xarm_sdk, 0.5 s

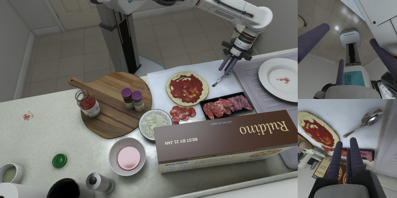R 756 -160 74, -11 -44 -89, 21 86 -46, 25. L 544 -47 342, 0 0 -100, 0 -100 0, 116. Camera 812 -807 777, -34 38 -86, 82 57 -7
right.set_servo_cartesian([755.8, -159.8, 74.2, -152.7, -0.2, 166.1])
right.set_gripper_position(183)
left.set_servo_cartesian([544.1, -47.2, 342.3, -179.9, 0.1, 0.0])
left.set_gripper_position(850)

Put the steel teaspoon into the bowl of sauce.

right.set_servo_cartesian([752.6, -175.1, 31.9, -153.1, 0.2, 166.1])
left.set_servo_cartesian([544.4, -47.3, 342.2, -180.0, 0.2, 0.0])
